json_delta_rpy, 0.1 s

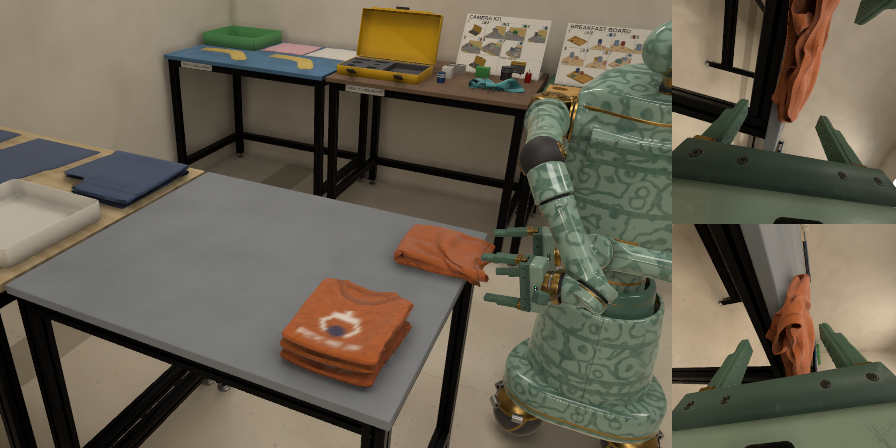R 542 -270 5, -14 -97 -20, 0 -20 98, 88. L 419 -270 5, 14 -97 -19, 1 -19 98, 88. Base. Camera 1683 -126 686, -81 -36 -45, -42 91 3

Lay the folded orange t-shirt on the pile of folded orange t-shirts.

{"right": {"position": {"x": 0.2, "y": -2.5, "z": 0.2}}, "left": {"position": {"x": 0.4, "y": -1.8, "z": 0.6}}}
